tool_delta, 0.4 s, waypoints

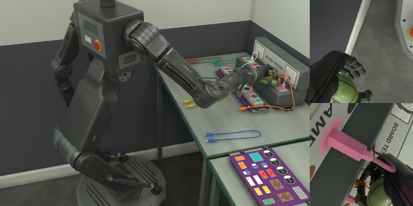R 590 760 1323, 93 19 -31, 31 -1 95, 0, tips 16 36 107, 18 57 110, 7 45 63, -10 43 56, -22 42 51. L -523 1230 1412, -33 65 -68, 6 -71 -71, 36, tips 15 -21 124, 21 -72 126, 4 -73 125, -12 -73 122, -27 -75 109. Base. Camera 1668, 0 55 83, 100 1 0

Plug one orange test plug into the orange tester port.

R520495500500500502499t506526481i506475479m500500499r500500500l500501499 L500500500500500500501t500500500i500500500m500499500r500500500l500499500 B500500500
